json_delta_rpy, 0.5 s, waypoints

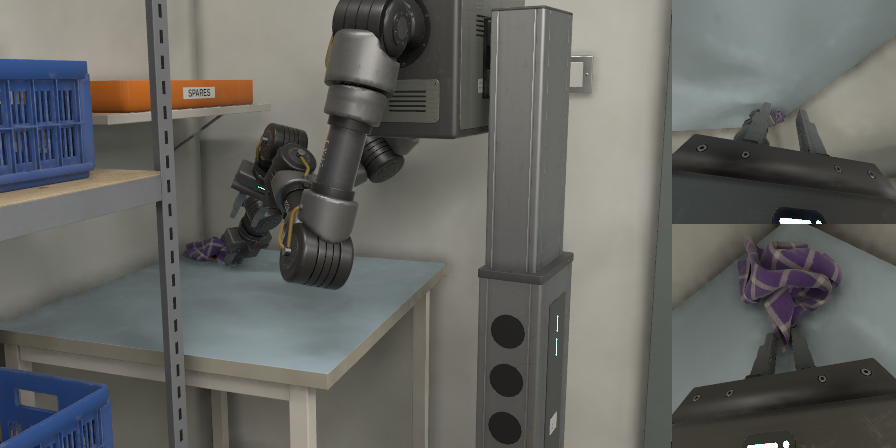R 669 -123 795, 67 -29 -68, -40 -92 0, 22. L 448 111 960, 63 -20 -75, 70 56 44, 36. Base. Camera -532 1389 1236, 50 -85 -18, -86 -51 -1

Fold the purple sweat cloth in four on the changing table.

{"right": {"position": {"x": -0.2, "y": 0.1, "z": -0.1}, "rotation": {"roll": 0.0, "pitch": 0.0, "yaw": 0.1}, "grip": 0.13}}
